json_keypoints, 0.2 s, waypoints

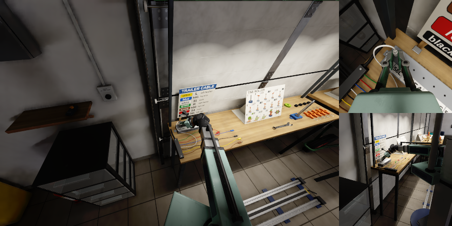R 623 328 74, 15 69 -70, 98 -21 0, 11. Base. Camera 31 199 807, 66 25 -71, 35 -93 0
{"arm": {"points": [605.2, 245.0, 158.8, 607.8, 331.5, 74.2, 638.3, 325.0, 74.3]}, "base": [0.0, 0.0, 0.000]}

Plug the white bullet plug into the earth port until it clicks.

{"arm": {"points": [605.0, 244.7, 155.5, 613.2, 330.3, 71.1, 632.9, 326.2, 71.3]}, "base": [-0.3, 0.4, 0.000]}
